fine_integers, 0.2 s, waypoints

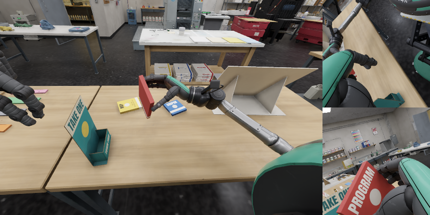R 454 -136 243, 4 96 -28, 88 9 47, 94, tips 15 -7 125, 21 102 125, 4 102 126, -12 97 121, -28 96 106. L 352 155 342, 4 4 -100, 37 93 5, 96, tips 16 13 123, 23 -104 125, 6 -106 125, -10 -40 66, -22 -39 60. Base. Camera 116 -34 492, 69 -31 -66, -38 -92 3
45415,-13593,24350,-11237,-18080,-13977,9381,1518,-684,12456,2095,10185,12492,437,10210,12556,-1224,9655,12132,-2786,9564,10621,35200,15450,34241,5833,30571,688,9600,1554,1254,12272,2325,-10391,12492,624,-10609,12477,-978,-4016,6587,-2157,-3906,5971,0,0,0

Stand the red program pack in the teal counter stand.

46137,-10465,24998,-11864,-15992,-14357,7927,1609,2811,12654,2079,8191,12790,430,9024,12566,-1231,9371,12232,-2785,9568,10619,35200,15453,34262,5833,30569,680,9576,1553,1265,12268,2333,-10552,12395,618,-10630,12474,-979,-4022,6570,-2140,-3906,5974,-10,-2,1
